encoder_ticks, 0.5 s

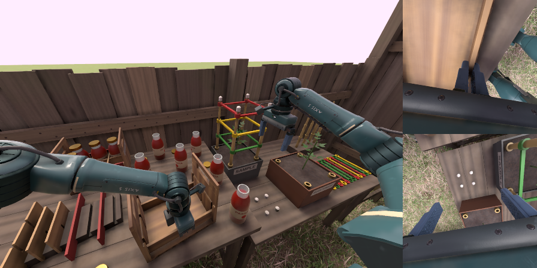R joints 76 67 -55 84 -98 112 -76, 460 -459 264, -1 0 -100, 100 0 -1, 110. L joints 95 2 -117 98 -88 62 14, 358 -47 59, 0 0 -100, -99 -16 0, 7. Torso joints 411. Base. Camera 115 -30 564, 82 -29 -50, -33 -94 0
2918,2811,1418,3006,937,3320,1181,110,3134,2068,712,3167,1042,2754,2209,7,411,0,0,2048

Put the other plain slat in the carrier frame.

2918,2810,1418,3005,936,3321,1181,110,3116,2061,698,3153,1028,2744,2210,0,411,0,0,2048
